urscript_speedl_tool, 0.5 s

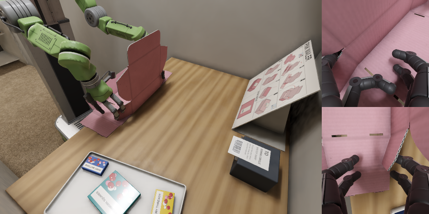R -186 469 478, 23 97 11, 84 -14 -52, 62, tips 19 -38 147, 18 40 147, -18 38 147, -18 -38 147. L -40 480 715, 25 62 -75, -97 17 -18, 87, tips 18 37 140, 18 -65 146, -18 22 98, -18 46 147. Base. Camera 1318, 2 68 73, 100 -3 0

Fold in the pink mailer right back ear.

speedl(in_tool([0.089, -0.059, 0.002, 0.00, -0.36, -0.06]), a=5) # right
rq_move(136) # right
set_thumb([0.000, 0.000, 0.000]) # right
set_index([0.000, -0.003, -0.001]) # right
set_middle([0.000, 0.000, 0.000]) # right
set_ring([0.000, 0.000, 0.000]) # right
speedl(in_tool([0.000, 0.000, -0.001, 0.00, 0.00, 0.00]), a=5) # left
rq_move(87) # left
set_thumb([0.000, 0.000, 0.000]) # left
set_index([0.000, 0.000, 0.000]) # left
set_middle([0.000, 0.000, 0.000]) # left
set_ring([0.000, 0.000, 0.000]) # left
set_base([0.000, 0.000, 0.000])
